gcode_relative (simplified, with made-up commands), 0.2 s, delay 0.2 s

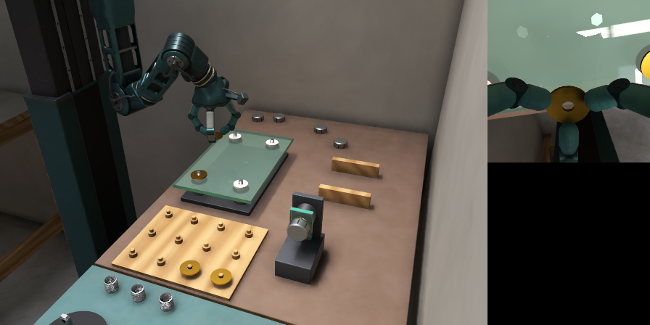R 326 -17 109, 1 -1 -100, -65 -76 0, 33, tips 0 -26 136, 21 12 137, -20 12 136. Base. Camera 762 -924 619, -32 80 -51, 94 35 -3

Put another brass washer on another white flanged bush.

G91 G1 X2.8 Y33.0 Z3.4 A0.1 B-0.2 C5.7 S18.1
